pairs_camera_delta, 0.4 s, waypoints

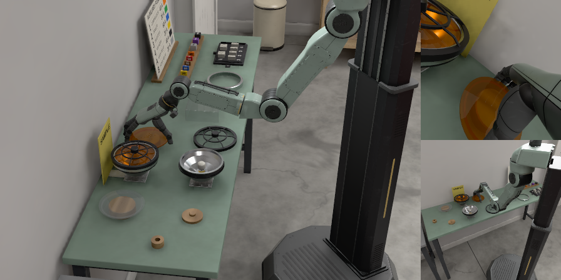R -234 3 2508, -1 83 55, -99 -7 8, 115, tips 20 -26 140, 28 138 141, 5 139 142, -16 135 141. Base. Camera 1404, -1 -84 -55

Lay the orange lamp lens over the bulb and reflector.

position x=+6 y=-41 z=-36 rotation rx=+0.2 ry=+0.1 rz=+0.1 thumb thumb_x=-4 thumb_y=+13 thumb_z=+5 index index_x=-1 index_y=-14 index_z=+6 middle middle_x=+1 middle_y=-8 middle_z=+2 ring ring_x=+1 ring_y=-7 ring_z=+2 | base forward=+0 left=+0 turn_left=+0.0
